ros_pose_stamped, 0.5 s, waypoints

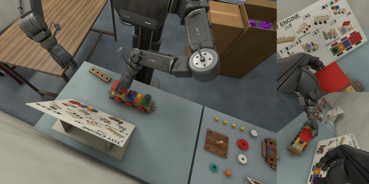R 451 -205 252, 0 0 -100, 26 97 0, 21, tips 12 22 105, 20 56 106, 5 56 106, -8 34 56, -18 32 50. L 398 19 134, 0 -26 -96, -100 0 0, 54, tips 12 -8 105, 20 -74 106, 5 -74 105, -8 -35 47, -18 -35 42. Base. Camera 726 217 801, -44 -12 -89, -38 92 6
right_pose: {position: {x: 0.4507, y: -0.2050, z: 0.2522}, orientation: {x: 0.132, y: 0.991, z: 0.002, w: 0.000}}
right_gripper: {position: 0.0212}
right_thumb: {thumb_x: 0.0125, thumb_y: 0.0223, thumb_z: 0.1049}
right_index: {index_x: 0.0202, index_y: 0.0558, index_z: 0.1057}
right_middle: {middle_x: 0.0049, middle_y: 0.0564, middle_z: 0.1058}
right_ring: {ring_x: -0.0080, ring_y: 0.0336, ring_z: 0.0558}
right_little: {little_x: -0.0177, little_y: 0.0323, little_z: 0.0500}
left_pose: {position: {x: 0.3976, y: 0.0194, z: 0.1336}, orientation: {x: 0.701, y: -0.700, z: 0.094, w: 0.094}}
left_gripper: {position: 0.0536}
left_thumb: {thumb_x: 0.0116, thumb_y: -0.0077, thumb_z: 0.1045}
left_index: {index_x: 0.0198, index_y: -0.0739, index_z: 0.1057}
left_middle: {middle_x: 0.0051, middle_y: -0.0739, middle_z: 0.1051}
left_ring: {ring_x: -0.0081, ring_y: -0.0355, ring_z: 0.0468}
left_little: {little_x: -0.0185, little_y: -0.0354, little_z: 0.0424}
base: {forward: 0.0000, left: 0.0000, turn_left: 0.000}

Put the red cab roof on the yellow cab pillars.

right_pose: {position: {x: 0.4508, y: -0.2052, z: 0.2522}, orientation: {x: 0.132, y: 0.991, z: 0.002, w: 0.000}}
right_gripper: {position: 0.0210}
right_thumb: {thumb_x: 0.0126, thumb_y: 0.0227, thumb_z: 0.1049}
right_index: {index_x: 0.0201, index_y: 0.0555, index_z: 0.1057}
right_middle: {middle_x: 0.0049, middle_y: 0.0560, middle_z: 0.1057}
right_ring: {ring_x: -0.0080, ring_y: 0.0339, ring_z: 0.0550}
right_little: {little_x: -0.0175, little_y: 0.0324, little_z: 0.0501}
left_pose: {position: {x: 0.3974, y: 0.0194, z: 0.1251}, orientation: {x: 0.701, y: -0.700, z: 0.094, w: 0.094}}
left_gripper: {position: 0.0387}
left_thumb: {thumb_x: 0.0125, thumb_y: -0.0297, thumb_z: 0.1016}
left_index: {index_x: 0.0187, index_y: -0.0627, index_z: 0.1055}
left_middle: {middle_x: 0.0047, middle_y: -0.0616, middle_z: 0.1031}
left_ring: {ring_x: -0.0082, ring_y: -0.0347, ring_z: 0.0474}
left_little: {little_x: -0.0182, little_y: -0.0354, little_z: 0.0423}
